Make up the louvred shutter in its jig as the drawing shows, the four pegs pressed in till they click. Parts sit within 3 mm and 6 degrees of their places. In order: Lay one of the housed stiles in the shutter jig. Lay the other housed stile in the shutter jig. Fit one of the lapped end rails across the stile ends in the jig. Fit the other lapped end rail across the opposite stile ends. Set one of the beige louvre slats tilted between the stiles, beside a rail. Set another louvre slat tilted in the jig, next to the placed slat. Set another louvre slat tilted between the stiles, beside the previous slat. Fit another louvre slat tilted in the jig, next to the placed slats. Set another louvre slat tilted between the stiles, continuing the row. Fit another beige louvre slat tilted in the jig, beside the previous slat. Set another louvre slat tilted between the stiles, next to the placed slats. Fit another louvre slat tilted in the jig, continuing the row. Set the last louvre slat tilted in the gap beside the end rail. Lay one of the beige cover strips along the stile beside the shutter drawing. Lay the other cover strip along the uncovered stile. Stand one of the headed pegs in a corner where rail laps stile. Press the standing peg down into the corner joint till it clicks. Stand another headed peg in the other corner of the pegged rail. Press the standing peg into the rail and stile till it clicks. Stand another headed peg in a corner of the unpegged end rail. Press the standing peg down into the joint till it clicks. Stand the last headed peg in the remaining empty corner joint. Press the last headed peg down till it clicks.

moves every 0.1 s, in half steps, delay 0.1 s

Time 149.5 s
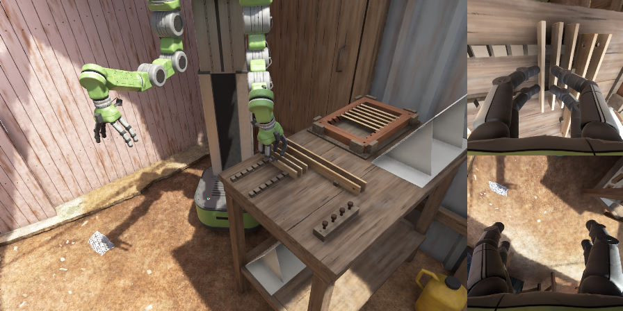C537 R370649486500600500596500471126t518426647i518574647m482574647r482426647e399611553 L524668474521596516577473558016t519516647i518484646m482484647r482516646e513623539

hold
hold
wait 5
L503498503
hold
hold
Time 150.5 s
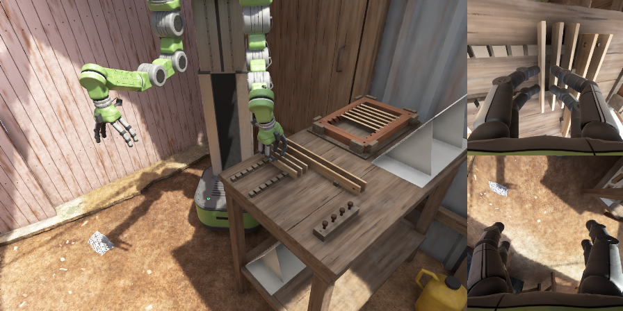C537 R370649486500600500596500471126t518426647i518574647m482574647r482426647e399611553 L524668474521596516577474558016t519516647i518484646m482484647r482516646e514623540

hold
L500506500
L501514499
L501524501
L501528501
L501518501
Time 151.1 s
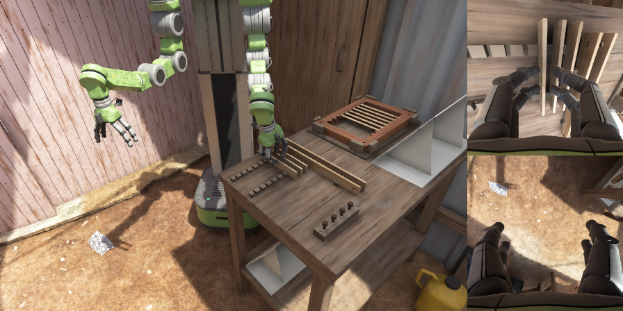C537 R370649486500600500596500471126t518426647i518574647m482574647r482426647e399611553 L524672473521596516577473558016t519516647i518484646m482484647r482516646e514627539

L501504501
L500500503
hold
Lt500497500i500503500m500503500r500498500
Lt500495500i500505500m500505500r500496500
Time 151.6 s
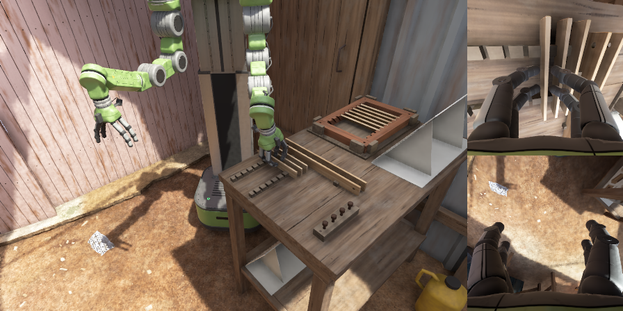C537 R370649486500600500596500471126t518426647i518574647m482574647r482426647e399611553 L524674473521596516577474558016t519516647i518484646m482484647r482516646e514628539

L503500503t500495500m500505500r500496500
L503502503t500495500i500505500m500505500r500496500
L502502504t500495500i500505500m500505500r500496500
Lt499500500i500502500m500503500r500496500
L502502504t500494498i500507497m500508497r500493498
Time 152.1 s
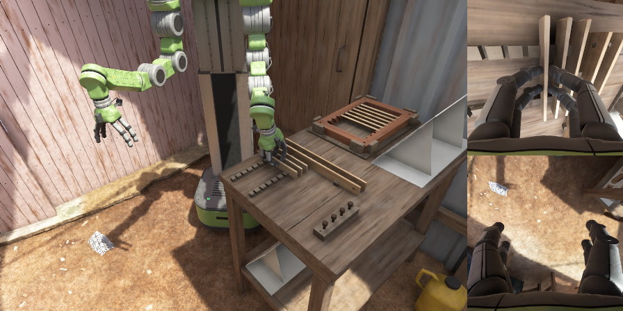C537 R370649486500600500596500471126t518426647i518574647m482574647r482426647e399611553 L525674473521596516577474558005t519510647i518489647m482490647r482511647e514628540

Lt500483491i500523487m500524487r500478488
Lt500473484i500535477m500536476r500465477
L501498501t500471481i500539473m500540471r500462473
L501490501t500472482m500539472
L503468503
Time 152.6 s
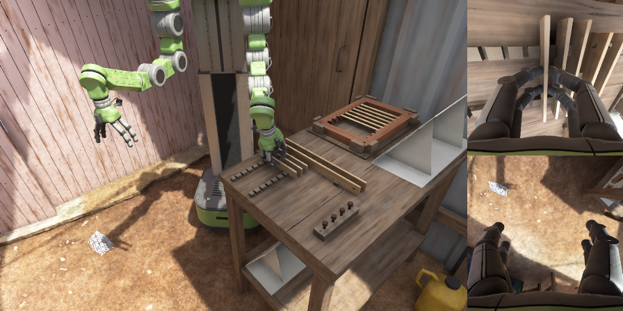C537 R370649486500600500596500471126t518426647i518574647m482574647r482426647e399611553 L525675473521597516577474558000t518508646i518491645m482492646r482508645e514628540

L506446505i500538474r500464475
L520426514501498496500
L540420524504500493500
L569444540508500488500
L594478555511500486500
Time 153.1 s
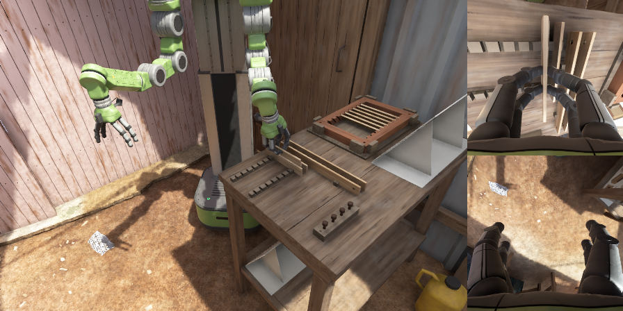C537 R370649486500600500596500471126t518426647i518574647m482574647r482426647e399611553 L531659477524596517576471557000t518507645i518491646m482492646r482508645e516615543

L607496562512500484500
L608498560512500481500
L608498560512500481500
L607500562512500481500
L608500563512502481500
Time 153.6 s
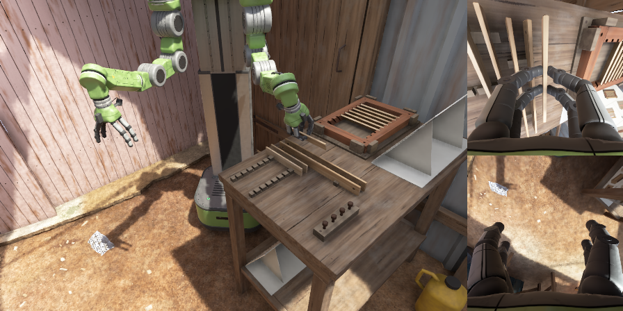C537 R370649486500600500596500471126t518426647i518574647m482574647r482426647e399611553 L559657493538589526571454554000t518507645i518491646m482492646r482508645e521616552

L608500563512502481500
L609500562512500481500
L609498562512500481500
L608498563512502481500
L605502561511502480500
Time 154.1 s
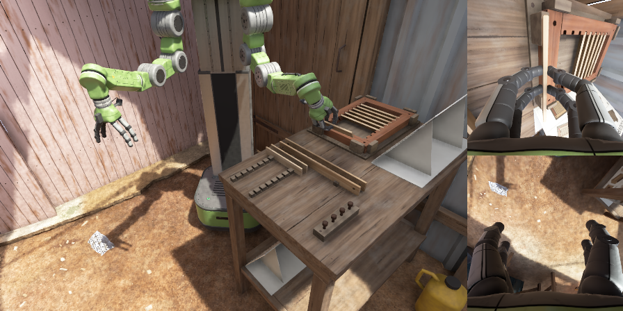C537 R370649486500600500596500471126t518426647i518574647m482574647r482426647e399611553 L588657510551579535563438547000t518507645i518491646m482492646r482508645e526622558

L597514558508500483500
L584526551507500487500t500474484i500539473
L558532538
L533530523501502496500
L514518511
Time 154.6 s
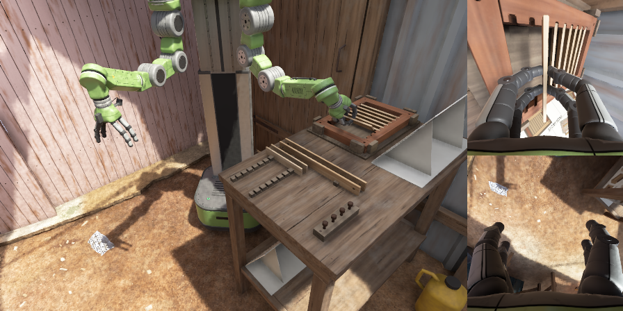C537 R370649486500600500596500471126t518426647i518574647m482574647r482426647e399611553 L609663523558571540556430543000t518507645i518491646m482492646r482508645e529629561

L503506506
hold
hold
hold
hold
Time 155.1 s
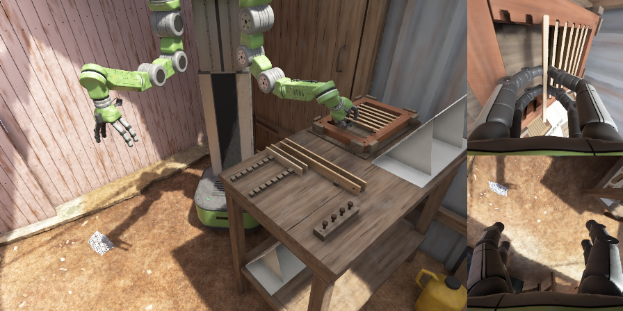C537 R370649486500600500596500471126t518426647i518574647m482574647r482426647e399611553 L610664523559570540556429543000t518507645i518491646m482492646r482508645e529629561

L507504504
L510508507501500501500
L505508510
L498504511
L497502509500500500500
L500502506501498501500
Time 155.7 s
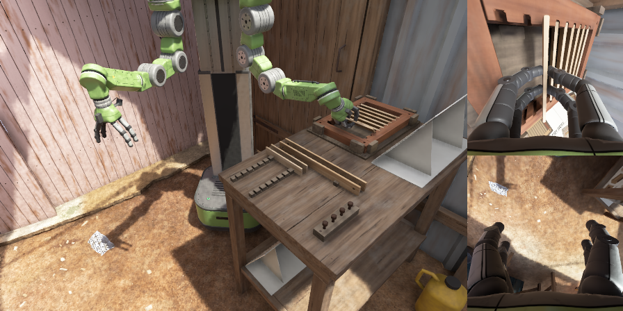C537 R370649486500600500596500471126t518426647i518574647m482574647r482426647e399611553 L611666525559570540557429542000t518507645i518491646m482492646r482508645e529630562

L503502503503496503500m500540471
L504504504502496504500
L509506505496498510500
L514510508489500514500
L516514512489500514500
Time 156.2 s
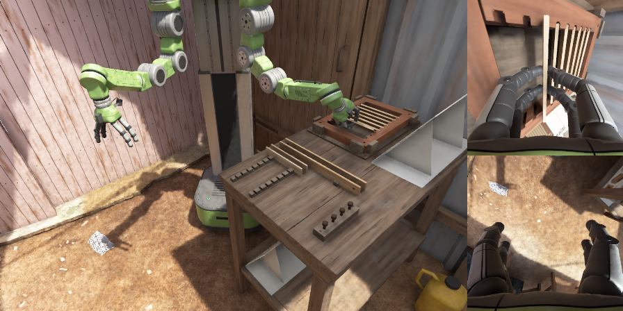C537 R370649486500600500596500471126t518426647i518574647m482574647r482426647e399611553 L613667526554574541560432543000t518507645i518491646m482492646r482508645e532629561

L516520512492500512500
L516522512493500507500
L515522514495500506500
L510514510496500504500
Li499539472r499466477
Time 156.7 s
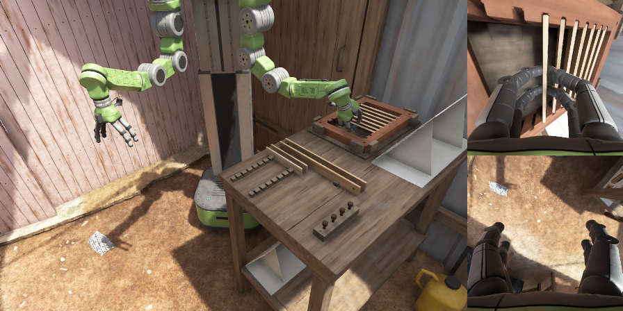C537 R370649486500600500596500471126t518426647i518574647m482574647r482426647e399611553 L617673529547581536565441547000t518507645i518491646m482491646r482507645e534630562

hold
hold
L499498501t500487494i500522489m500523488r500481491
Lt500499500i500501500m500501500r500499500
L499498501t500501500i500499500m500499500r500501500
Lt500501499i500499499m500499499
